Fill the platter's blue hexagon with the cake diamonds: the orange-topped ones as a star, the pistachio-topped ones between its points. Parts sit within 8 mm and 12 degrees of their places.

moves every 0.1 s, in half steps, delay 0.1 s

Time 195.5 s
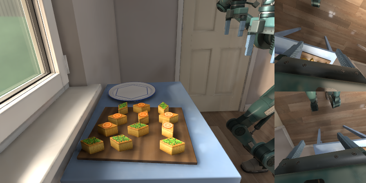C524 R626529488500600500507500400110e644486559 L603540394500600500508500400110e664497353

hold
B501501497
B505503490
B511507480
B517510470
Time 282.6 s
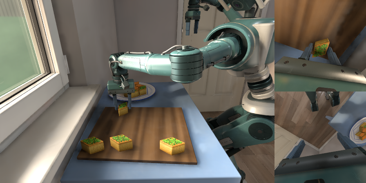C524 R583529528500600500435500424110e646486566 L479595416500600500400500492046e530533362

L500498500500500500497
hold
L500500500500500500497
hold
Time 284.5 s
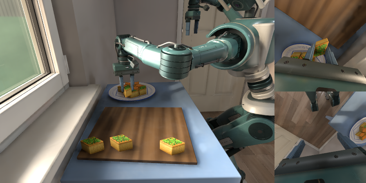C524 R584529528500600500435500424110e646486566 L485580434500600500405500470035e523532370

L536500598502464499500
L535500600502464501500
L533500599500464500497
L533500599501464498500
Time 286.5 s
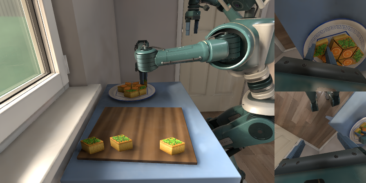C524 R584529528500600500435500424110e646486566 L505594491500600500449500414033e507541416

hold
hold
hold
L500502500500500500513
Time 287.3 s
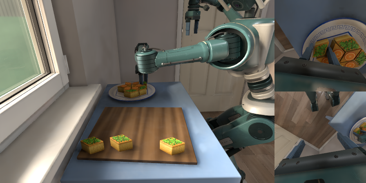C524 R584529528500600500435500424110e646486566 L505597491500600500449500414046e507542416

L500456500
L503446505
L508462515
L520482533e499484537
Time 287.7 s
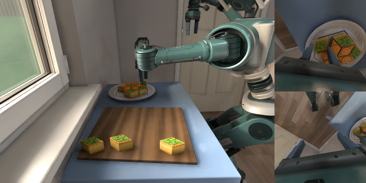C524 R584529528500600500435500424110e646486566 L505588492500600500449500414046e507539416

L534496556
L536508556
L523522536
L510536515
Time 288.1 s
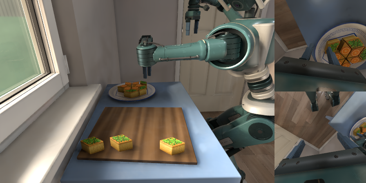C524 R584529528500600500435500424110e646486566 L512588502500600500449500414046e507538426

L501546504
L495540494
L491520487
L490504483
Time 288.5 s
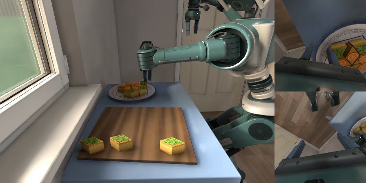C524 R583529528500600500435500424110e646486566 L511597502500600500449500414046e508542428

L492500485
L493500490
hold
hold
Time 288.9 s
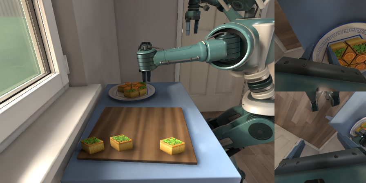C524 R584529528500600500435500424110e646486566 L510597499500600500449500414046e507542425

hold
L503470503
L503444505
L501440498
L494450484499500498508
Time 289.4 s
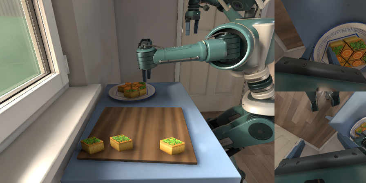C524 R584529528500600500435500424110e646486566 L510591500500600500449500414046e507540425

L485466460e496480463
L474482438500502500500e497482441
L466494417
L464498404
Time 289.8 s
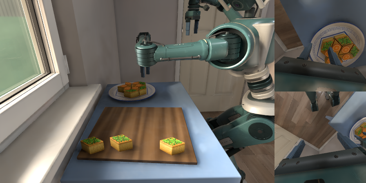C524 R584529528500600500435500424110e646486566 L507583492500600500448500414054e507535417

L463500399500502500500
L462500401
L462500401498502499500
L463502399498502499500
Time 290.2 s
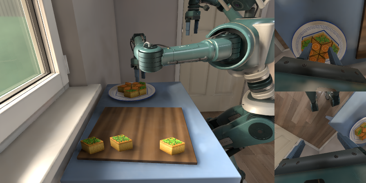C524 R584529528500600500435500424110e647486566 L499583470500600500447500415054e509535396

L461500399
L460500401500502500500
L462500401
L462500401
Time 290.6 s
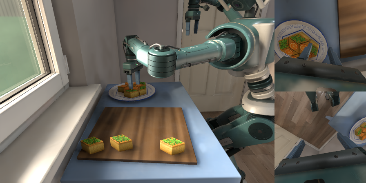C524 R584529528500600500435500424110e647486566 L490583448501600500446500416054e517535378

L462500401498502499500
L463500399
L463500399499502502500
L463500399499502502500
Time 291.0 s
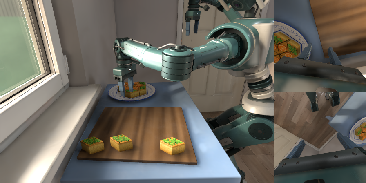C524 R584529528500600500435500424110e647486566 L482583426501600500445500417054e526533366

L462500401
L462500401500502500500
L462500401
L463500399
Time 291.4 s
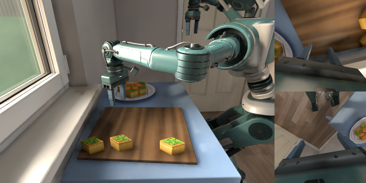C524 R584529528500600500435500424110e647486566 L474583404501600500444500417054e533531359

L462500401498502501500
L462500401
L462500401500502500500
L462500401500502500500
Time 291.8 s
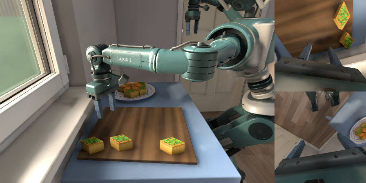C524 R584529528500600500435500424110e647486566 L466582382500600500443500418054e536530356

L467500413
L472500425
L478500446499502502500
L485500464
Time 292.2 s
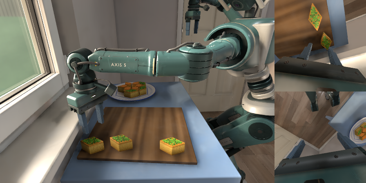C524 R584529528500600500435500424110e647486566 L459582362501600500442501419054e533531359

L489500480
hold
hold
L532502497499508502500
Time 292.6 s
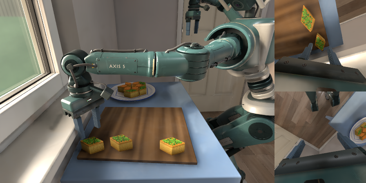C524 R584529529500600500435500424110e647486566 L458582358501600500441500419051e532531360

L575504499499514502500
L601504504500516500500
L599502510500516500500
L562504508
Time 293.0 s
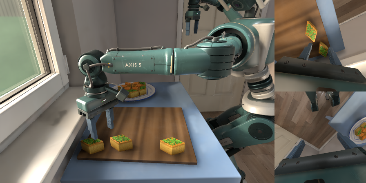C524 R584529528500600500435500424110e646486566 L471583357499600499435499424054e546526350

L524502505
hold
hold
L511506505501502498500
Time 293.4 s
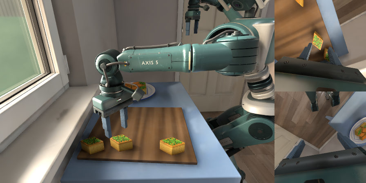C524 R583529528500600500435500424110e646486566 L479583358499600499432499427054e553524346

L520514510
L515528506
L506538502
L500540500
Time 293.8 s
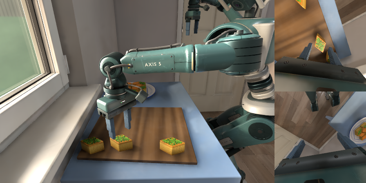C524 R584529528500600500435500424110e646486566 L482586359500600499431500427054e555524346

L499534502502500501497
L499526502
L500520500500500500497
hold
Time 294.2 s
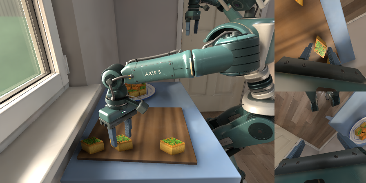C524 R584529528500600500435500424110e646486566 L482594360500600500431500427051e554524346

L500502500500500500497
hold
L498500499500500500497
hold
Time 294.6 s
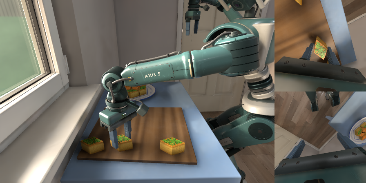C524 R584529528500600500435500424110e646486566 L482595359500600500431500427045e554524346

L500500500500500500497
Le505508497
L500500500499500502497
hold
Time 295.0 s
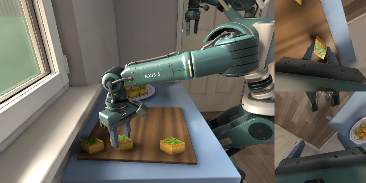C524 R584529528500600500435500424110e646486566 L482595359500600500431500427040e554525346

hold
L500484500
L500460500500500500497
L501444504
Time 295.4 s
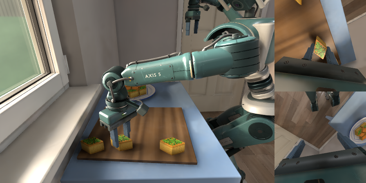C524 R583529528500600500435500424110e646486566 L481594359500600500431500427038e554525346

L500440513500498500500
L497450530500492500500
L495466553501484498497
L493482579501478498500
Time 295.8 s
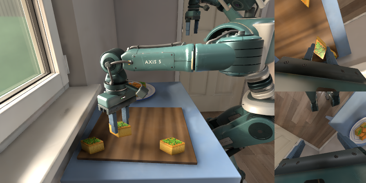C524 R584529528500600500435500424110e646486566 L481582363499600500433499425037e555524346

L492494600500474500500
L489500609500470500500
L489500609500470500497
L490500612500470500500
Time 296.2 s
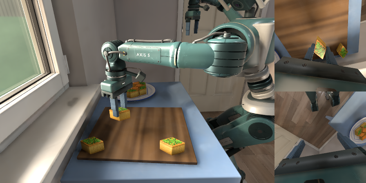C524 R584529528500600500435500424110e646486566 L479580383500600500449500414035e546526350

L490500612502468501500
L491500610502468501500
L491500610501470498500
L489500609500470500500
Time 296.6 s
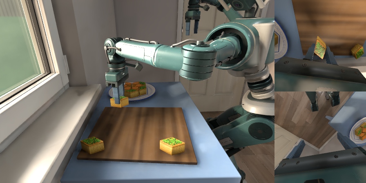C524 R583529528500600500435500424110e646486566 L477580407500600500470500404034e534530358

L488500611502468501497
L491500610502468501500
L491500610500470500500e448514579
L491500610500470500500
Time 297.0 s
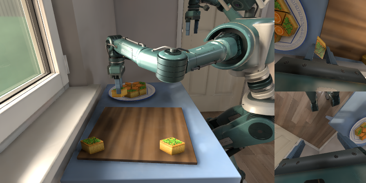C524 R584529528500600500435500424110e646486566 L475580432500600500493500400033e520536373

L491498610502470501500
L491500610502470501500
L491500610500470500500
L491500610500470500500
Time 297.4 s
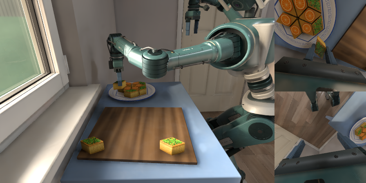C524 R583529528500600500435500424110e646486566 L472580456500600500516500401033e511539393

L491500608500470500500
L491508602500472500500
L490518591502476501500
L492524569501480502500
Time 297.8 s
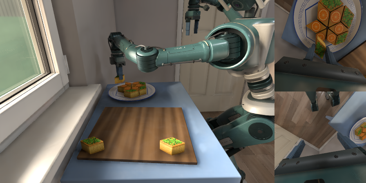C524 R584529528500600500435500424110e646486566 L470580480501600499538499408033e507539417

L495524546499486502500
L497518526
L500508508502498501500
hold
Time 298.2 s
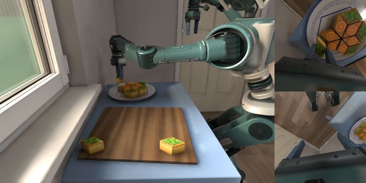C524 R584529528500600500435500424110e646486566 L469585492500600499548499412033e508541428

hold
L500502500
L498520501
L497538503e501510502
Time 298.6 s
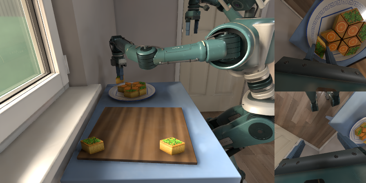C524 R584529528500600500435500424110e646486566 L469586492500600500548500412033e508541428

L499544502e502514499
L500540500e500512500
L500530500e502514499
L498518499e502510499
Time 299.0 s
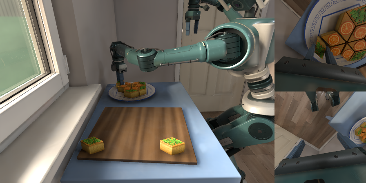C524 R584529528500600500435500424110e646486566 L469594492500600500548500412033e508544428

L500508500e500502500
hold
hold
hold
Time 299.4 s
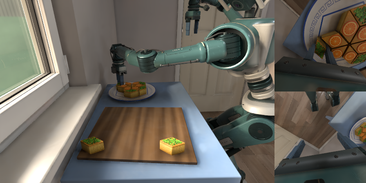C524 R584529528500600500435500424110e646486566 L469597492500600500548500412033e508545428

L500502500500500500513
hold
hold
hold
L500484500
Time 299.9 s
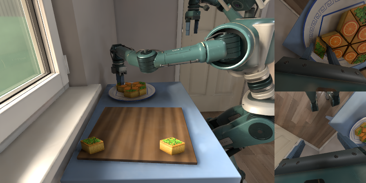C524 R583529528500600500435500424110e646486566 L469597492500600500548500412046e508545428

L500456500
L496446505
L492460514499500498500
L485482531499500498500
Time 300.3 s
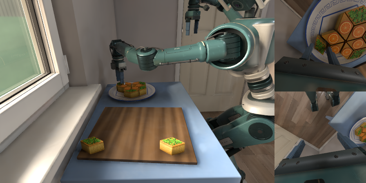C524 R584529528500600500435500424110e646486566 L468589492500600500548501412046e508542429

L475496549
L471504556
L479516542
L487528523
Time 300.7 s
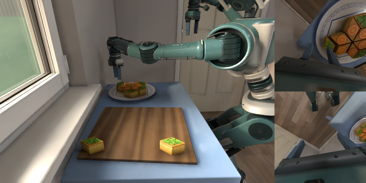C524 R584529528500600500435500424110e646486566 L464588501501600500548499413046e512538445

L493542508
L500548500
L505532491
L507510483
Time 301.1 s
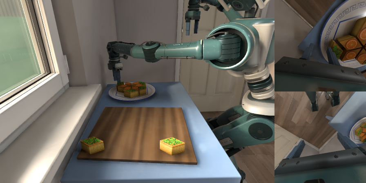C524 R584529528500600500435500424110e646486566 L462596504501600500548499412046e515540451

L509498482
L510500486
L506500493
hold
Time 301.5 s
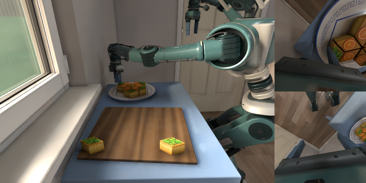C524 R584529528500600500435500424110e646486566 L464597501500600500548500412046e512543443

hold
L499470502
L499440504
L501434498e496464493
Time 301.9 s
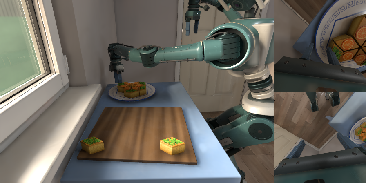C524 R583529528500600500435500424110e647486566 L464595501501600500548499413046e512542443

L503448484499500502508
L504464457
L508480431499502502500
L507494410499502504500
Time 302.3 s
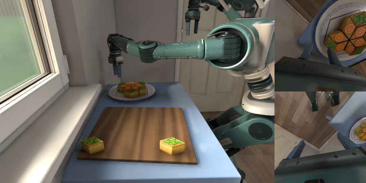C524 R584529528500600500435500424110e646486566 L465583497499600500548500412054e509537437

L506498400496502505500
L504500393496502507500
L504500393495500509500
L505500391493500510500
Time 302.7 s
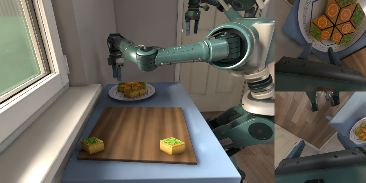C524 R584529528500600500435500424110e646486566 L466582475495600498547501412054e507539413

L502500392493502510500e521490400
L500500392493502510500
L500500392492502512500
L500500394492502514500
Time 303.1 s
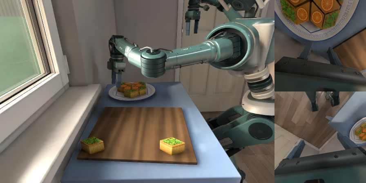C524 R584529528500600500435500424110e646486566 L467582451486599493546500411054e511538391

L496500393492502514500
L496498393492502514500
L494498392492502514500
L494498394494500515500
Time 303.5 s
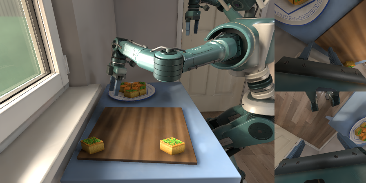C524 R583529528500600500435500424110e646486566 L467582428475596488544500410054e521535372

L492500393494500515500
L492500391492502514500
L492498393492502512500
L492498393495502511500e563482454
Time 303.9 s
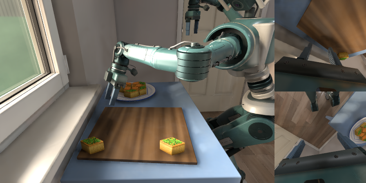C524 R584529528500600500435500424110e646486566 L465581404464592483543500410054e535530357

L492498393495502511500
L494500394495502509500
L495500396496500507500
L495504405
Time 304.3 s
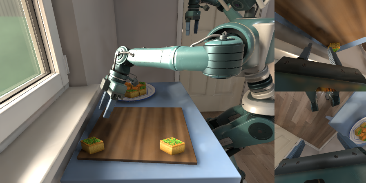C524 R584529528500600500435500424110e646486566 L464581380457588480542500409054e549526348

L494508419499502502500
L498510441499502502500
L499508462
L499506481
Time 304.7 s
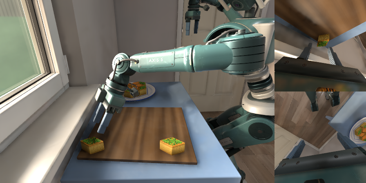C524 R583529528500600500435500424110e646486566 L463582362454587480541500409054e557523345

hold
hold
hold
L492518500
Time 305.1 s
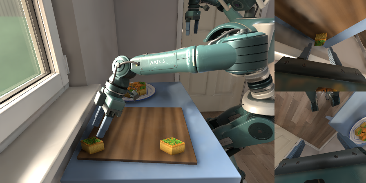C524 R584529528500600500435500424110e646486566 L463583360454587480541500409054e557523345

L482536499
L478542496
L479538494498500499497
L485530494
